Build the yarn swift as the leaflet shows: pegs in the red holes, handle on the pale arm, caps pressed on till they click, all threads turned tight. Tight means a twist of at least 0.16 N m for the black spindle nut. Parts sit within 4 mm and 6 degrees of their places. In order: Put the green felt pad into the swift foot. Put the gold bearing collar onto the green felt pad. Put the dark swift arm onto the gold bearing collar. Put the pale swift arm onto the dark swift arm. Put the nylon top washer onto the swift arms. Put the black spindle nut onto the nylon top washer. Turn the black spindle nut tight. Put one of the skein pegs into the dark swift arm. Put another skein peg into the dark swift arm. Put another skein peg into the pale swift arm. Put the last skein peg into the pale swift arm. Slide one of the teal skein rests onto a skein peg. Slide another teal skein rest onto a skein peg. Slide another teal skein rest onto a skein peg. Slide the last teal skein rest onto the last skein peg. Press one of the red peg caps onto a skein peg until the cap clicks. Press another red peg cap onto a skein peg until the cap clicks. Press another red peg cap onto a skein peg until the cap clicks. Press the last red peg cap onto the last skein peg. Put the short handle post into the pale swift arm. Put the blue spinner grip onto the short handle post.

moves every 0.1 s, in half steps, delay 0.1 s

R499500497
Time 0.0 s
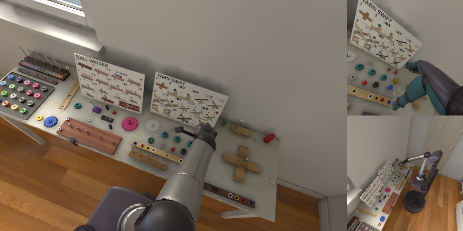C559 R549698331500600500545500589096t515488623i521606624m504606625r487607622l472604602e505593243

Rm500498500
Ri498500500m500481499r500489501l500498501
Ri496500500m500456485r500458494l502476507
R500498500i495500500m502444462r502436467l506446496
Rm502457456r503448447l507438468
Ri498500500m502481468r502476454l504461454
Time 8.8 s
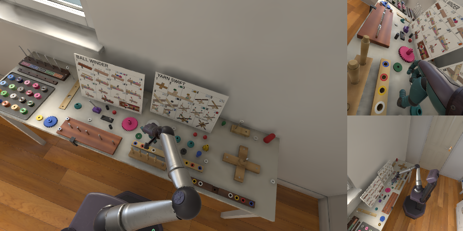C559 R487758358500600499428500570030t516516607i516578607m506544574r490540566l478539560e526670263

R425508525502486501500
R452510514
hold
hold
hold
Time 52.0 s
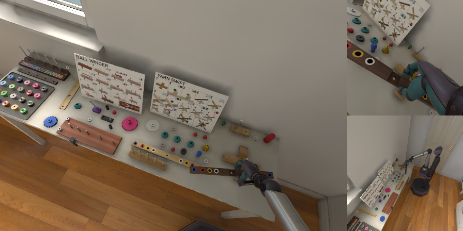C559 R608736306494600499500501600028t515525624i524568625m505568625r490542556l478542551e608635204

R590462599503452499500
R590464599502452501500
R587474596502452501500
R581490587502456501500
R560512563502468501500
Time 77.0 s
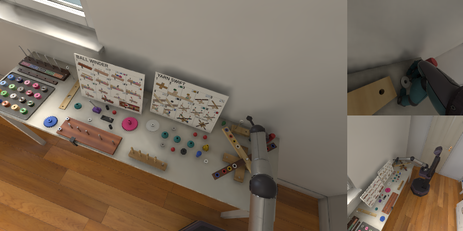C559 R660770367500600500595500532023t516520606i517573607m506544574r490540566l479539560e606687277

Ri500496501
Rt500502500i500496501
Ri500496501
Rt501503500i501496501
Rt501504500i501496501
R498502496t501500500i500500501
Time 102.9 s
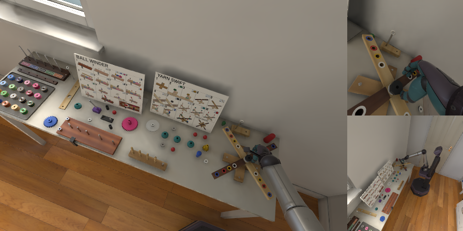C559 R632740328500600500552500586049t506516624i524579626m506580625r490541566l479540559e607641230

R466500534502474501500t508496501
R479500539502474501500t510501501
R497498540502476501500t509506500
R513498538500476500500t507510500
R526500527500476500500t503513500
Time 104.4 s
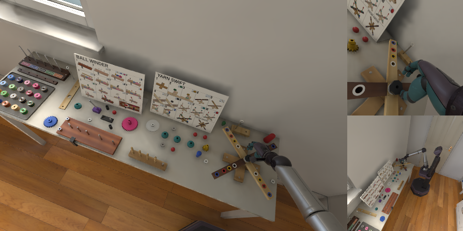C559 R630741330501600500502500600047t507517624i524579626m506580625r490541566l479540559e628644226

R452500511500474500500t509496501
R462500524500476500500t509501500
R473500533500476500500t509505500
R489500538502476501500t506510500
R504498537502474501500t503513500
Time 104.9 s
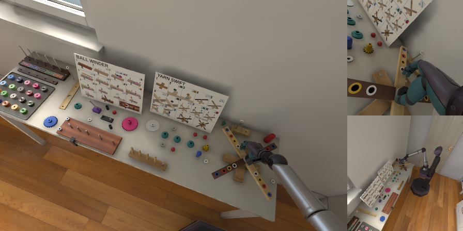C559 R622741332501600499485501599062t516502624i524579626m506580625r490541566l479540559e633647228

R519498530502474501500t498515500
R532500517500474500500t495512500
R541498501500474500500t493509500
R540500484500474500500t491502500
R530500469500474500500t489496501
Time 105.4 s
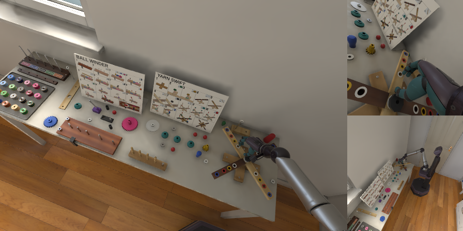C559 R624741337500600500468500595041t524523623i524579626m506580625r490541566l479540559e642653231

R520502458500474500500t488490501
R503504451500474500500t491485502
R490504450499476502500t497483502
R490502450499482502500t502484501
R497500454t506489500
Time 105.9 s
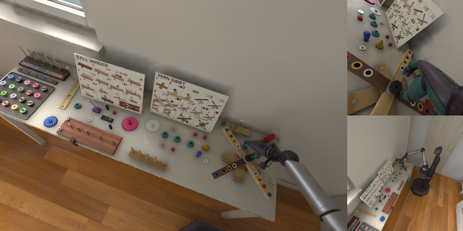C559 R628741331501600500452500588046t506518624i524579626m506580625r490541566l479540559e650657226

R502498469t507494500
R504498481t505502500
Rt503506500
hold
hold
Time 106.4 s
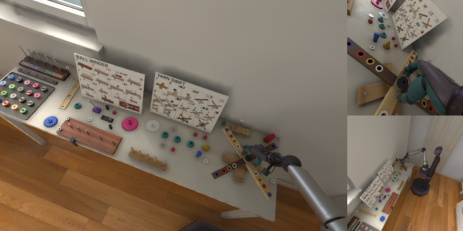C559 R627741325500600500448500586054t514511624i524579626m506580625r490541566l479540559e652656222

hold
R501500498500484500500
R500500500500466500500
R500500500500454500500
R500498500502450501500i500499500
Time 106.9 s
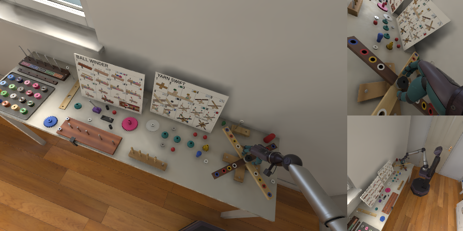C559 R627741325500600499440500580050t515514624i524579626m506580625r490541566l479540559e654658222

R499496497502462501500t500505500i500497500m500498500l500500499
Rt500500501i500499500m500500501l500499500
Rt500501500m500499500
Rt500499500i500501500
hold
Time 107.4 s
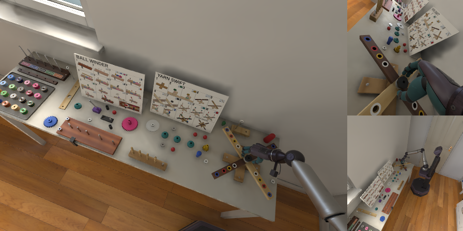C559 R627741325500600500425500566048t515515624i524578626m506579625r490541566l479539559e660665225

Rt500505500i500494500m500495500
Ri500494500
Ri500494500m500495500
Rt500504500i500494500m500495500
Rt500504500i500494500m500495500
Rt500504500i500499500m500495500
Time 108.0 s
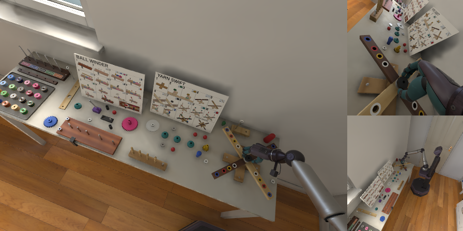C559 R627741325500600500425500566036t515520624i524571626m506573625r490541566l479539559e660665225

Rt500504500m500495500
Ri499495499m500498499
Rt501509498i499491498m500496498r500500498l500501498
Rt501511498i499490498m500495498r500500497l501500497
R501498498500504500500t501512497m500494498
R501498498500526500500r500500497l501501497
R501498498498554499500r500500497l501500497
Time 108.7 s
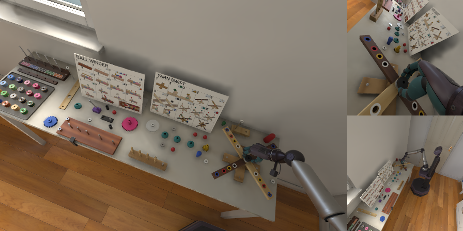C559 R627741325499600500425500567030t515524624i524569626m506569625r490541563l479539557e660665225

R499500497499586497500
R499500497499608497500t502513497i498490498m500493498r500500497l500500498
R499500497501612498500t502515496l500500498
R502500497503606499500t503516496r499501497
R502500497503598499500l500501498e342438511
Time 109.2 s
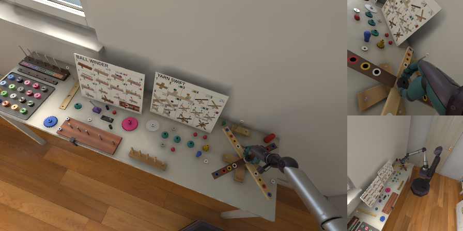C559 R627741325500600498471502596030t514524624i524568626m507569625r491540559l479540553e641649222

R502498497503590499500m499493498
R500498496501586498500e375474519
R500498496501586498500i499490497r500501499l500501499
R500500496501592498500
R502498497501604498500
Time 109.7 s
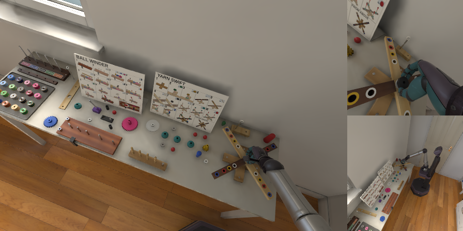C559 R627741325499600499533501595030t514524624i524568626m506569625r490541557l479541551e614640225

R501498498499614497500r500502499l500501500
R501498498499626497500
R501498498500626496500t505515497
R501498498500616496500e462536575
R499498497500592496500t510516497
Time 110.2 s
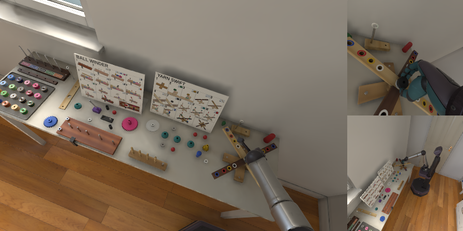C559 R627741325498600500589501545028t510525623i525567625m506568625r490543556l478542551e599642235

R498498499499558497500
R499498497498530499500t514516496
Rt515516496i497492498
hold
hold
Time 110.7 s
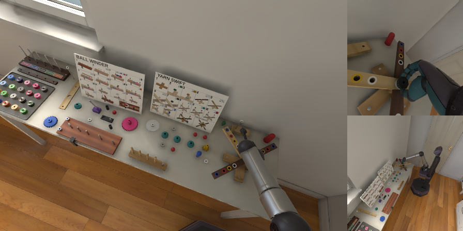C559 R627741325500600500600500507027t508525623i525567625m506567625r490543556l478542551e596646242

R500498500
Rt510509499i498494499m500496499
Rt502502500i500499500m500499500
Rt500498500i500502500m500502500
Rt500496500i500504500m500504500
R499498497500502500500t502492500i500509500m500508500r500499501l500499501
Rt506489501i500511500m500510500r500500503
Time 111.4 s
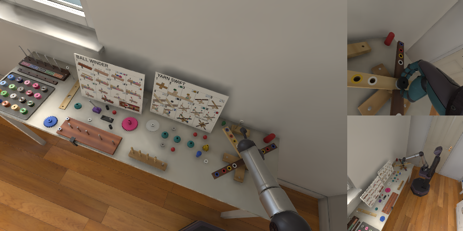C559 R627741325500600500600500506034t508522623i524570626m506571625r490543556l478542551e596647243

Rt506493501i499508500r500499505l501498505
Rm500504500r500497505l501499503
Rt502500500r500498506l501498506
Rt501501500r500500503
Rt501501500r500500503l500499504
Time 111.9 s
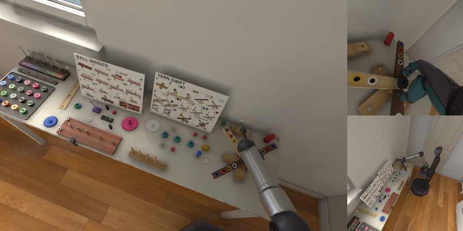C559 R627741325500600500600500505051t514514624i524579626m506579625r490541563l479539556e595647243

Rr500500502
hold
Rr500499501
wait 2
R501480498
R498460499t500506500i500494500m500494500
R476440497500492500500t501502500i500499500m500499500
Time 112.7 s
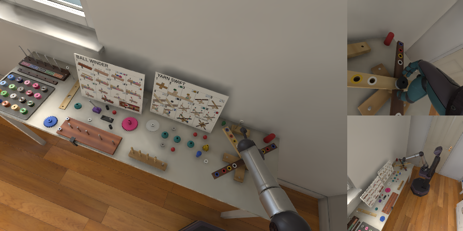C559 R627740325500600500600500505050t515514624i523579626m506579625r490540566l478539559e595647243

R448434497500482500500t501507499i500497499m500497499r500500499l501500499
R410448496500472500500t500509500i500494500m500495500r500500501l501500500
R383466494500462500500t500509500i500490500m500490500
R364484494500458500500t500503500i500498500m500498500r500501500
R358490493500454500500t500502500i500496500m500497500
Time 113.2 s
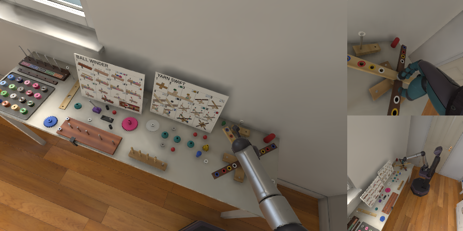C559 R612730325500600500598500521029t515526624i524570626m506570625r490540566l479539559e593643236

R355494494500454500500t500502500
R356494492502454501500t501509498i500493499m500494499r500500498l500501498
R353496493502454501500t500501500i500499500m500499500r500500501l500500501
R353498493499452502500t500506498i500496499m500497499r500500499l500500499
R353498493499452502500t499496501i500501501m500501501r500500501l500500501
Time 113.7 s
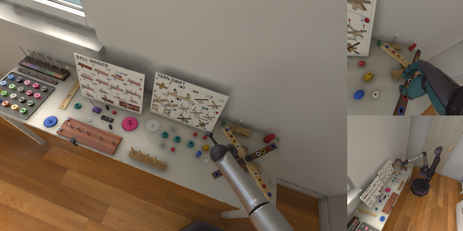C559 R583729324500600500586500550022t516530623i524566625m506567625r490541565l479539559e589641231

R353496493499452502500t500502500i500498500m500498500
R356496492500454500500t501507499i499496499m500496499r500500497l500501498
R353496493502454501500t500498501i500501500m500499500r500500501l500500501
R353496493502454501500
R353496493502454501500l500500501
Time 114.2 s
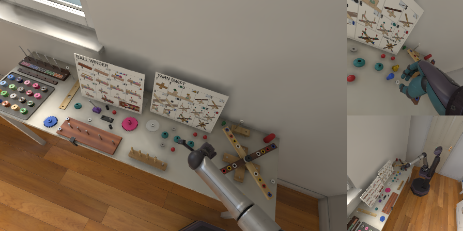C559 R554729323500600500566500575017t516532624i523564625m506565624r490540565l479539558e583642232

R353496493499454502500l500500501e470520524
R353496493499452502500e468522527
R356496492499452502500e467526529
R356496492502452501500e460528528
R358498493502454501500e457532530
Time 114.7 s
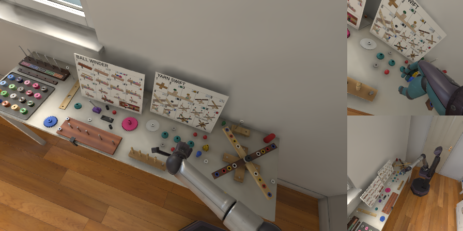C559 R525728322500600499538501593023t515528625i524566625m506566625r490541566l479539560e577646236

R365500492502458501500
R387508494502464501500
R418514493501474503500
R452512495499484502500
hold
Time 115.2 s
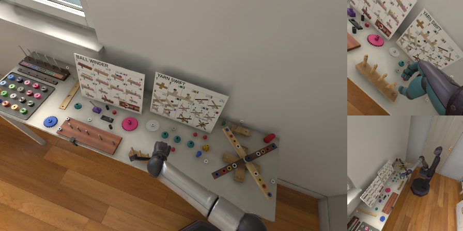C559 R502730322500600500514500599023t515528625i524566625m506566625r490541566l479539560e569652241

hold
hold
R501498498502500501500
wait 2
R502514497
R502532497
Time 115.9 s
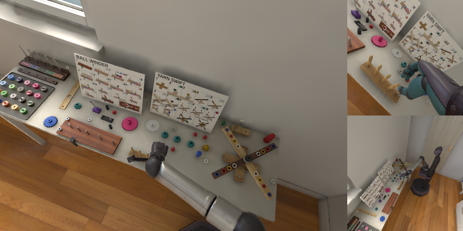C559 R500730322500600500511500599023t515528625i524566625m506566625r490541566l479539560e568653242

R502550497
R502558497
R501552498
R502542497
R501526498
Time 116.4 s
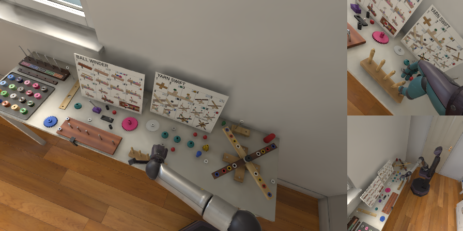C559 R500740321500600500511500599023t515528625i524566625m506566625r490541566l479539560e566655243

hold
R501506498
R501504498
R502508497
R502510497
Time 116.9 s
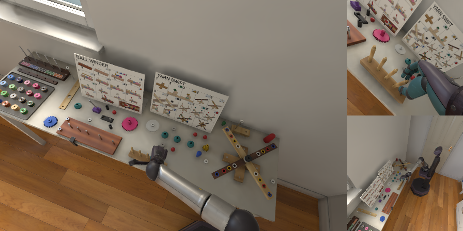C559 R500743321500600500511500599023t515528625i524566625m506566625r490541566l479539560e565656244

hold
R501504498
hold
Rt500506500i500495500m500496501
hold
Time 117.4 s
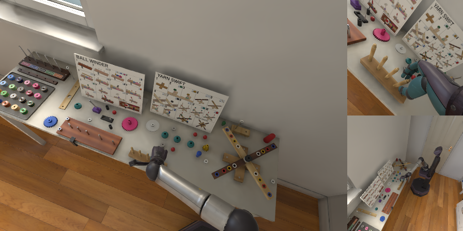C559 R500744321500600500511500599023t515528625i524566625m506566625r490541566l479539560e564656244

Rt500506500i500495500m500495500
Rt500506500i500495500m500494500
Rt500505500i500495500m500494500
Rt500505500i500494500m500495500
Rt500505500i500494500m500494500
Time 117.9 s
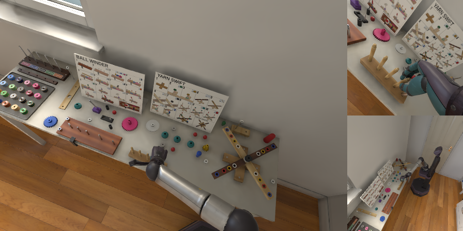C559 R500744321500600500511500599007t515536625i524558626m506558626r490541566l479539560e564656244

Rt500503499i500498499m500498499
Rt501508497i499498498m500497498r500500498l500500498
Ri499498498r500500497l501500497
Rt501510497i499495499m500496498
Rt500508498r500500497l501500497
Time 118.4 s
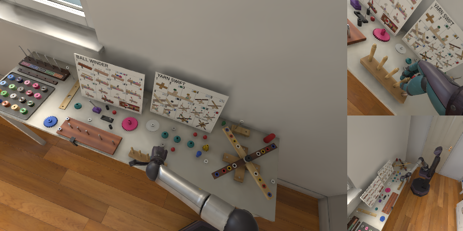C559 R500744321500600500511500599003t515538624i524558625m506556625r490541564l479539558e564656244

Rr500500497
hold
Rr499500497l500500498
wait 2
R501488498r500501499l500501499
R501476498
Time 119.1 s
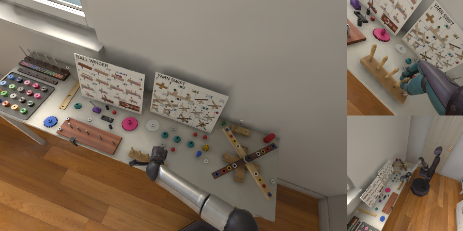C559 R500744321500600500511500599003t515538625i524557626m506556625r490540560l479539554e564656244

R501456498
R501438498t501508498r500501499l500501499
R504418498
R510404499
R538400502
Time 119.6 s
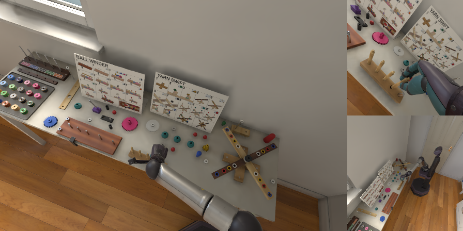C559 R500736322500600500511500599003t515538625i524557626m506556625r490542558l478541553e566654243

R572408508
R607432512
R626458514e577460471
R638478514
R642490514498502499500
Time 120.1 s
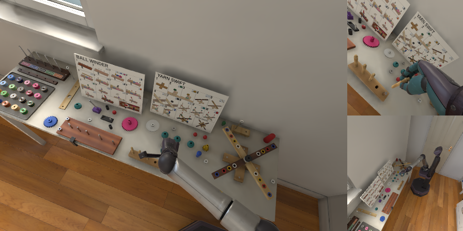C559 R514720323500600500511500599003t515538625i524557626m506556625r490542558l478541553e577647237

R644494515
R646496516
R646498516500502500500
R646498516
R646498516t501508497i498494498m500496499
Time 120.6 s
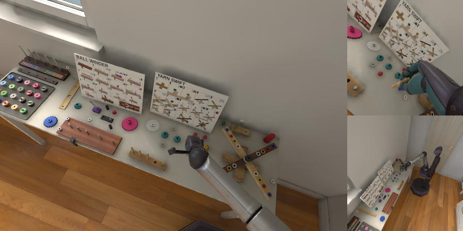C559 R542719327500600499512501599003t515538625i524557626m506556625r490542558l478541553e590641230

R646496516
R646496516501502498500
R646496516
R646496516
R647498515
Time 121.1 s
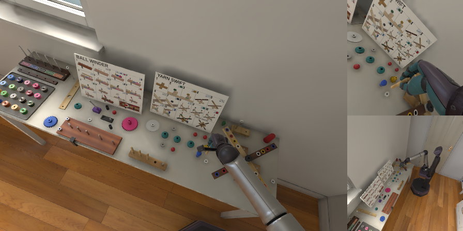C559 R571719331500600500513500599003t515538625i524556626m506556626r490542558l478541553e599638224

R647498515500502500500
R644498515
R644496515
R646496516502502501500
R647496515
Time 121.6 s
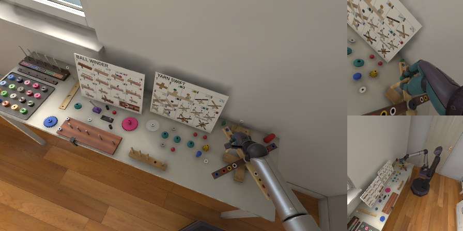C559 R600719334500600499514501599003t515538625i524556626m506556626r490542558l478541553e606638223

R647498515
R646498516
R646498516e567520521
R646498516500502500500e570524523
R644498515
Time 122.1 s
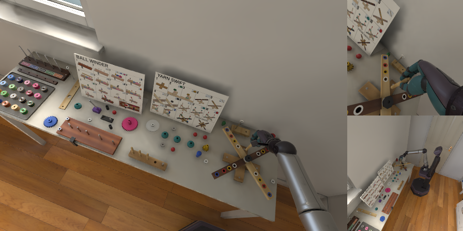C559 R629719338500600500515500599003t515538625i524556626m506556626r490542558l478541553e617641226

R641498516
R635502515
R612508510
R582514507
R549512503
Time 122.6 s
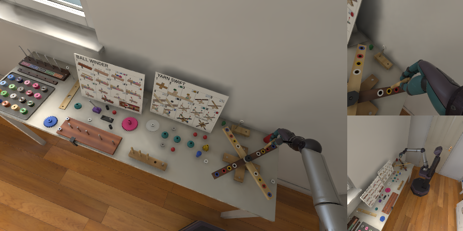C559 R656719341500600499515501599003t515538625i524556626m506556626r490542558l478541553e630647231

hold
hold
R501500498
hold
hold
hold
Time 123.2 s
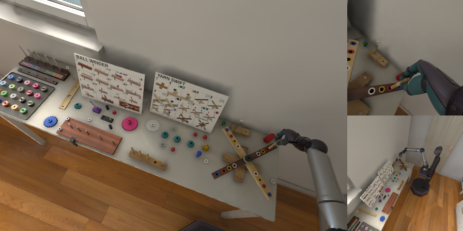C559 R662721342500600500515500599003t515538625i524556626m506556626r490542558l478541553e633649233

hold
R498498499
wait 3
R499502495504500500500
R499504490507500500500
R500506488510500499500
R503508488510500499500
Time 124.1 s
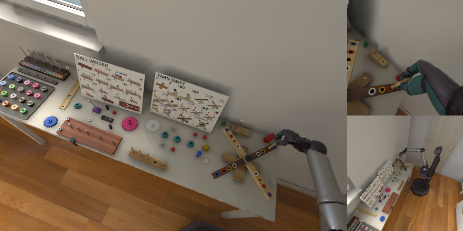C559 R662721342500600502515498599003t515538625i524556626m506556626r490542558l478541553e633649232

R502514489
R501516494504500500500
R499518497
R499518497
R499518497
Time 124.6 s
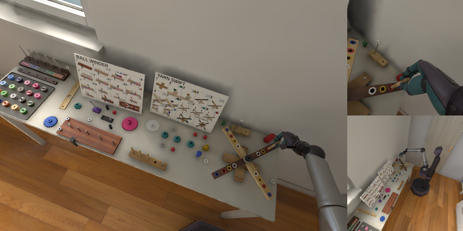C559 R662724341500600506515494599003t515538625i524556626m506556626r490542558l478541553e634648230

R501516498
R501516498
R499514497
R498510499
hold
